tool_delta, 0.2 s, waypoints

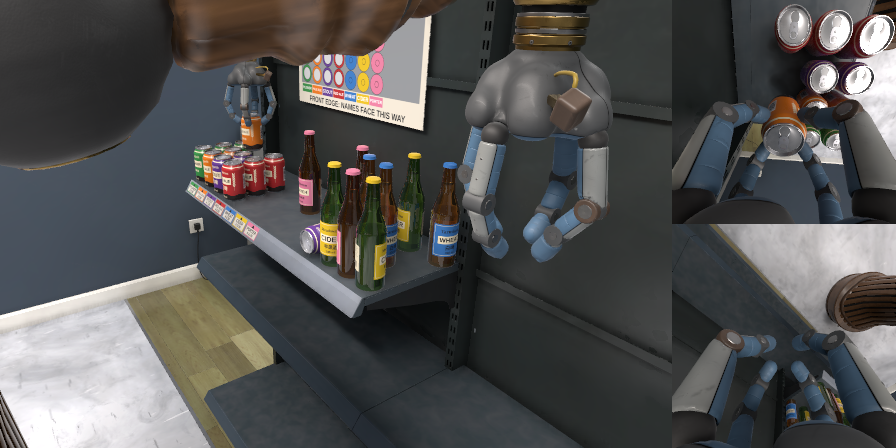R 188 202 468, 0 100 0, -57 0 82, 39, tips 0 -30 179, 30 0 179, 0 30 178, -29 0 178. L -272 300 1614, 0 100 -1, -7 -1 -100, 59, tips 0 39 178, 39 0 178, 0 -39 178, -39 0 178. Base. Camera 502, 0 38 92, 100 -1 0

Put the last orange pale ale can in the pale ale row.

R500500500500500500501t500500500i500500500m500500500r500500500 L500500546501499504486t500473486i459500477m500540477r540500477 B500500500
